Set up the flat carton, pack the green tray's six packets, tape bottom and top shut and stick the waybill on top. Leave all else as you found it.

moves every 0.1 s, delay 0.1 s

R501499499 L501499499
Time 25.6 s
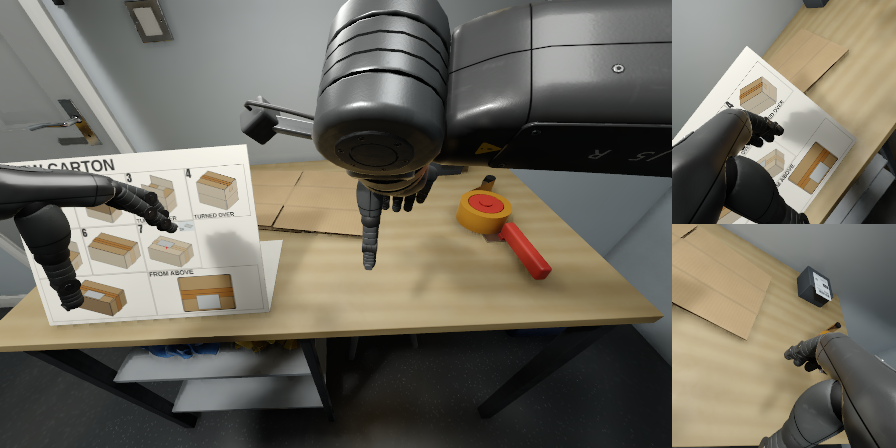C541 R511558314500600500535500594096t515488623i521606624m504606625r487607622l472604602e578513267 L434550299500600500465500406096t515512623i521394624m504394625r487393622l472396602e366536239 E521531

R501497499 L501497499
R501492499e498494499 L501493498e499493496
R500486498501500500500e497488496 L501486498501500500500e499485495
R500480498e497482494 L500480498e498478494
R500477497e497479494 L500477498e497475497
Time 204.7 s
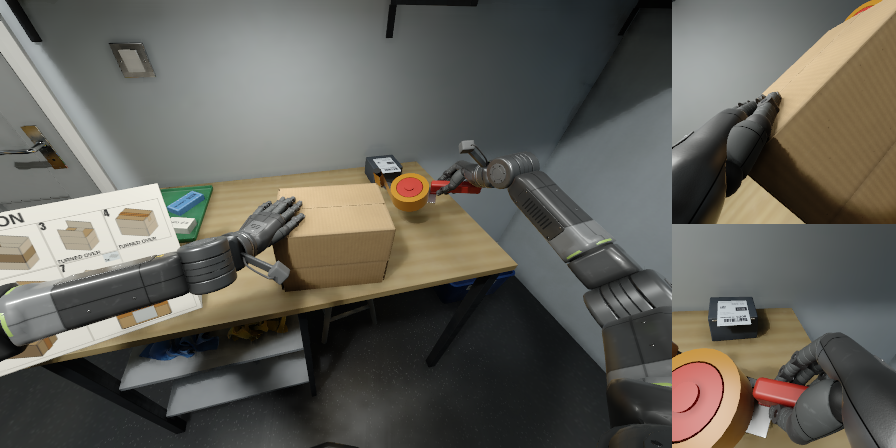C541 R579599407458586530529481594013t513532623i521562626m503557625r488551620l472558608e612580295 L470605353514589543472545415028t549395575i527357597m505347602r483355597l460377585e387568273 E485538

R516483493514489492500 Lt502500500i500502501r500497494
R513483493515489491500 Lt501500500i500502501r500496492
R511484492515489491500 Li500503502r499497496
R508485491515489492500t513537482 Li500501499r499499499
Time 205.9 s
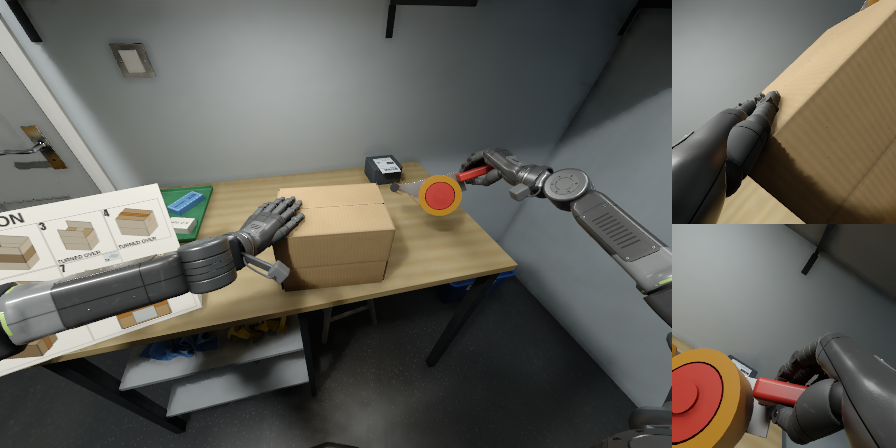C541 R589585399467573560473432568013t513532624i521562626m503557625r488551620l472558608e623577279 L470605353514590542472544415029t550394574i527354594m504345601r482354596l460377585e387567273 E485538

R496487486515488491500 Lt501501501i501497493m501506507r500502503
R495486485514488492500 Li500499498
R492486484514489492500 Lt500501502i499501501r500503503
R490485483515489491500 Lr499502502
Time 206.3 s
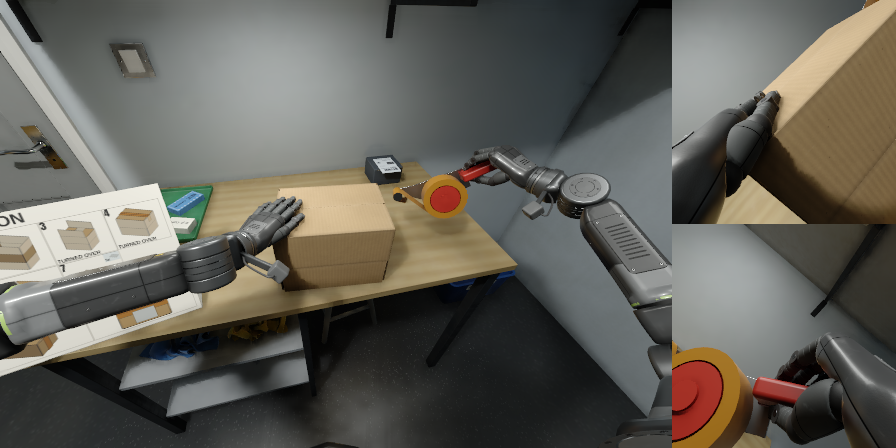C541 R587579393466563570453424545013t514532624i521562626m503557625r488550620l472558608e620588276 L470605353514590542472544415030t550394574i527354594m505345601r483354596l460377585e387567273 E485538

R489485482515488491500 Li499501501m500506506
R488485482514488491500e495511498 Li500501501r499503503
R487485481514488491500 Li500501501r500503504
R487485481514489491500 Lm501508508r500503504
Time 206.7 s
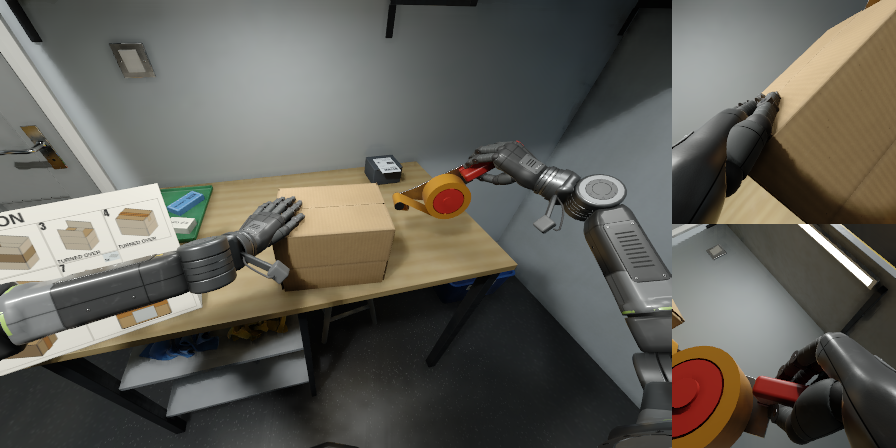C541 R582573386462552576438425521013t515532624i521562626m503557625r488550620l472558608e618593275 L470605353514590542472545415029t550395574i527355596m504346601r482354596l460377585e387567273 E485538

R490489486510492494500 Lt500500501i500501501r500503504
R495493493505496497500 Li500501500m501508508r500503503
R498498499 Li500501501r500503503
R499499501500499501500t511536482i499471487 Lt502501501i500501500r500502502
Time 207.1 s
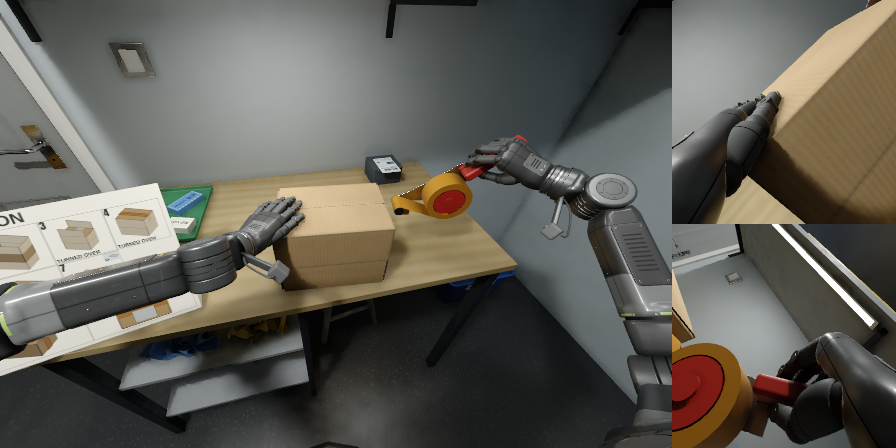C541 R580570382460547578432427509013t516532623i521562626m503557625r488550620l472558608e617595275 L470605353514589543472545415028t551394575i526356596m504347601r482355597l460377585e387567273 E485538

Lt501501501i500502500m501508508r500503503
Li501500498
R497500500499500501500 Li501500497
R493506502498498502500i500472488 Lt503502501i501501498m501508509
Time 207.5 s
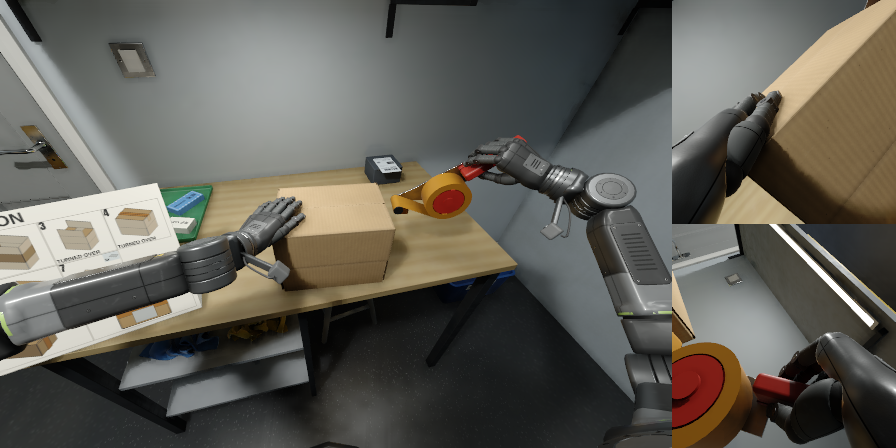C541 R580571382459547578433427509013t516532624i519562626m503557625r488550620l472558608e616595275 L470605353514589543472545415028t551395574i527356594m504346601r482355597l460377585e387567273 E485538

R489513504498495502500 Lt504502501i500500501m501509509
R488516506498494503500t509535483i500472487 Lt504503501i500499500m501508509r500503504
R487515505498494504500i498470486m501495497
R488511504498496505500i498471486r500501500 Lt503502501i499502503
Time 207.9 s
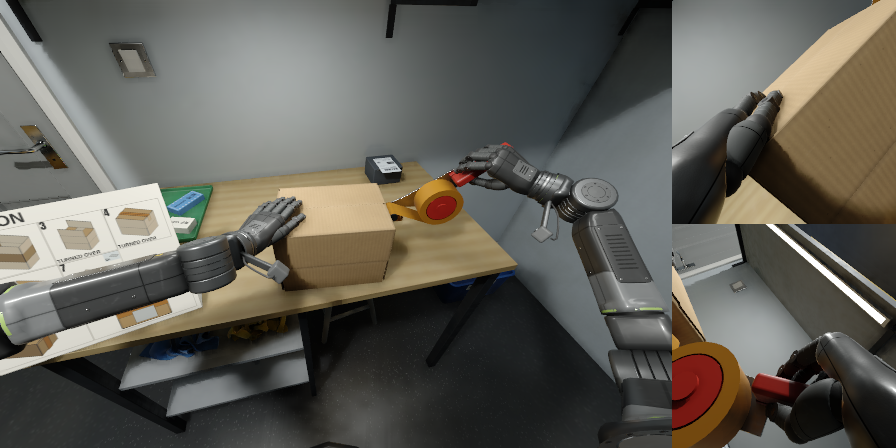C541 R576577384452548573435425506013t517532624i521562626m504557625r488550620l472558608e613598279 L470605353514589543472545415030t552395574i527355594m505346602r483355597l460377585e387567273 E485538

R489507502498497506500 Lt504502501m500509509
R490502500498498508500 Li500501503r499503503
R491498499498499510500t511537482i499473488r500499500 Lt503502501m499509508
R493493499498500509500 Lt502501501m499508508
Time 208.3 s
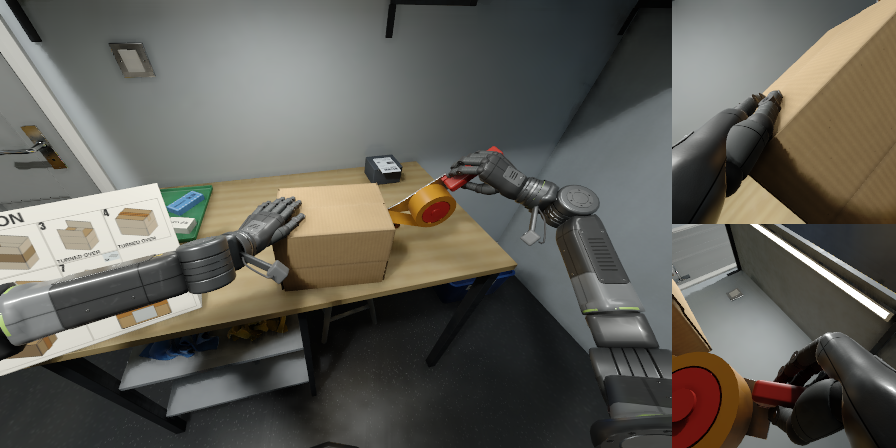C541 R573579385447546571440420506013t512530624i521559625m504556624r488551620l472558608e610600280 L470605353514589543472545415029t553395574i527356596m505347602r483355598l460377585e386567273 E485538

R495491499499500507500t515540481i499477490m500497498l501499500 Lt501501501i500502502r499503503
R496492499499500505500e500500500 Li500503503m499509509
Lt500501501m499508509r499503503
Rt518541480i499479490r500499500 Lt499500501i500501500
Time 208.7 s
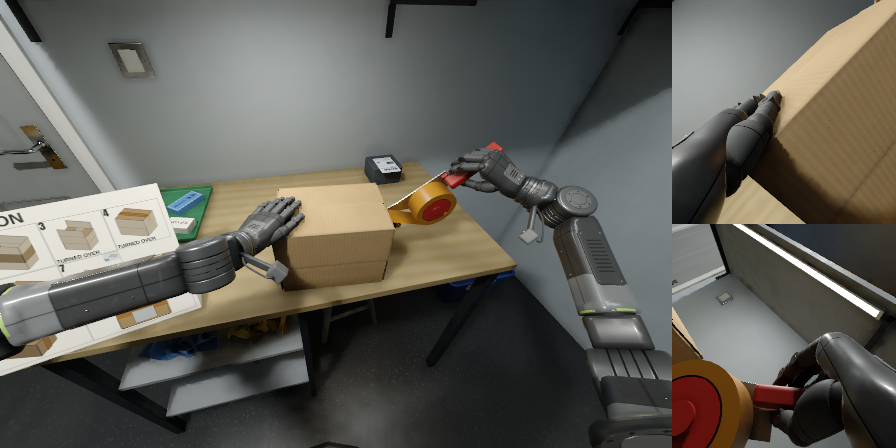C541 R572577385445543571444417507013t511529624i520558625m504556624r488551620l472561609e609601280 L470605353514589543472545415029t552395574i527356597m504347602r482355598l460377585e386567273 E485538

Lm500508508
Ri498478489l500496499 Lm500508508
R491490498500499499500t516541480i492476487m501499499r500500499l498496499 Li500502502
R485478498501499493500i493477488m501500500l497496499 Lt500501502
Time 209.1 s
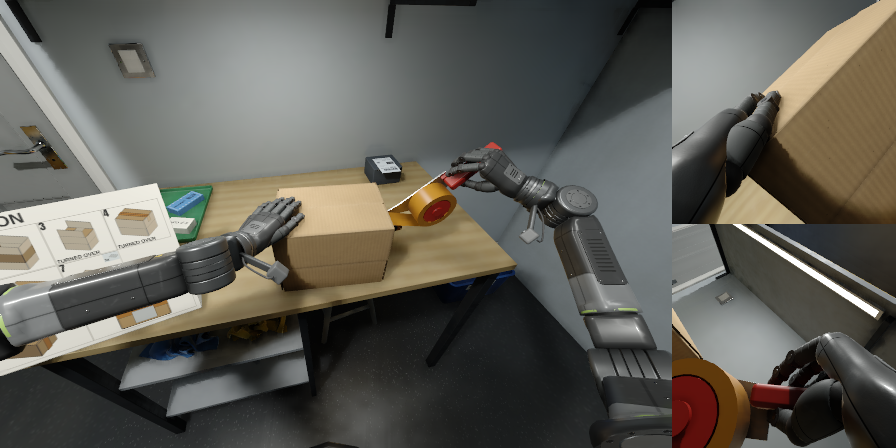C541 R572577385445543571444417507013t513528624i523557625m504555624r488552621l474562609e609601280 L470605353514589543472545415028t550394574i526356596m503347602r481355597l460377585e386567273 E485538

R480468497501500488500i498479490r500499499 Li501502502
R479466496501500487500t517541480r501497499 Lm502508508
R477467496501500487500i497478489e516467507
R476468496502500486500 Lr501503503
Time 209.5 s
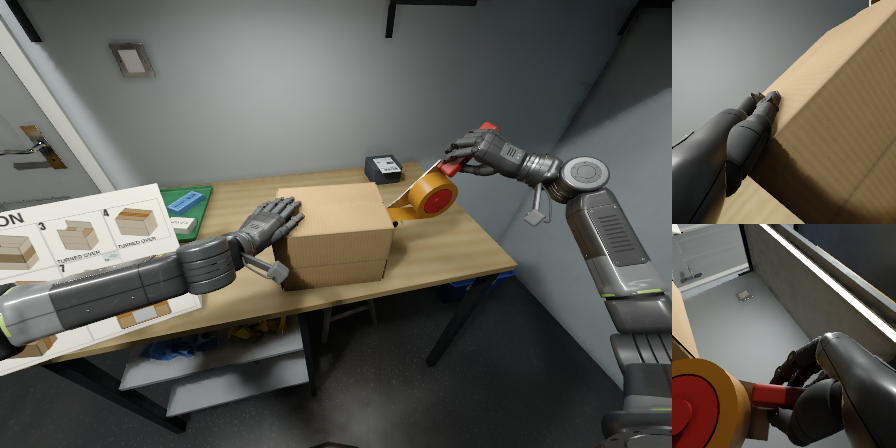C541 R565565383455553572427432504013t514528624i523557625m505556624r488551620l474561609e616588283 L470605353514589543473545415028t551394574i527357596m503347602r481355597l460377585e386567273 E485538

R473469496502500485500 Li501501502
R471470496502500484500i499479491l498497500 Lm502508508
R468471496502500483500 Lm503508508r502503504
R468473495502500482500i498478490l498497500 Li501501502
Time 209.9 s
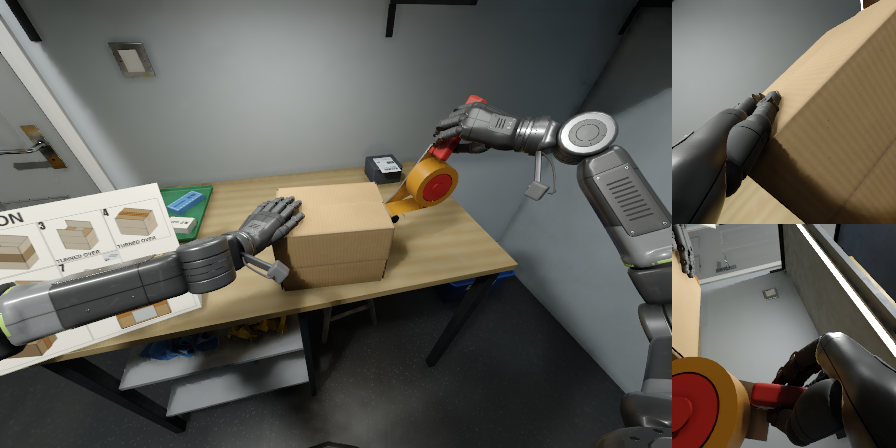C541 R555554382469561573412453502013t518528624i529557625m505556624r488551620l473562609e618575289 L470604353514589543473545415028t551395574i527356596m503347602r482355597l460377585e386567273 E485538

R467477496503500483500i491475487m500494497l498496499
R466480496503500482500
R464484496502500482500t511541480i497477489l499496499 Lm503507508
R464485495502500482500 Li500502503
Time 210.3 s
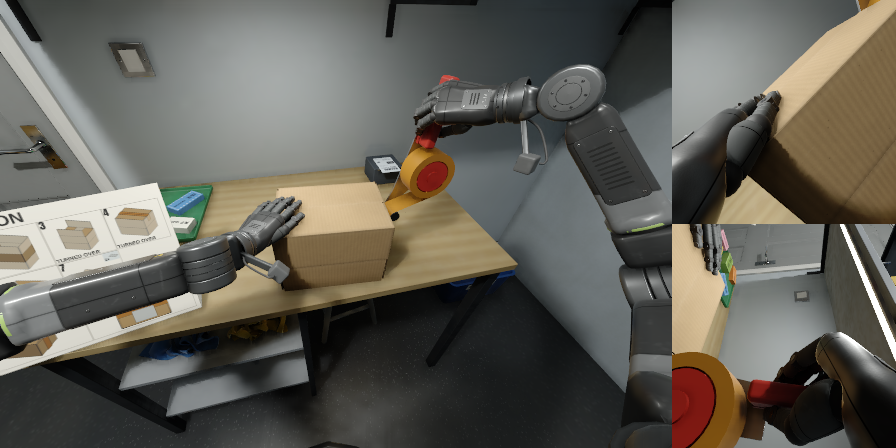C541 R544547381486564576402478501014t518528624i521559625m505555623r488550620l472560608e611568300 L470604353514589543473545415028t551395574i527356596m504347602r482355598l460377585e387567273 E485538

R464488495503500482500
R464489495503500482500 Li500504504m503507507
R464492495503501482500t510540480l501498500 Lt500501502i499505505m503506506
R464494495503501482500 Li500501501
